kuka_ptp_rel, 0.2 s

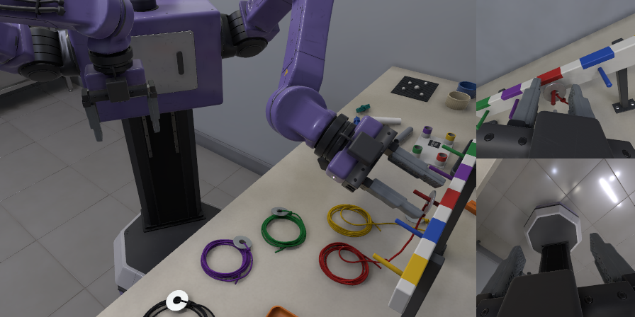R joints 137 37 72 122 97 99 -134, 350 -79 160, 0 0 -100, 0 -100 0, 94. L joints 139 14 25 92 -97 -74 101, 693 294 189, 75 59 -31, 34 -73 -59, 41. Torso joints 604. Camera 968 -48 525, -77 23 -60, 29 96 0

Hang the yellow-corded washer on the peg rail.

L: PTP_REL {A1 0.89, A2 0.02, A3 0.12, A4 1.34, A5 0.54, A6 -0.50, A7 0.61}
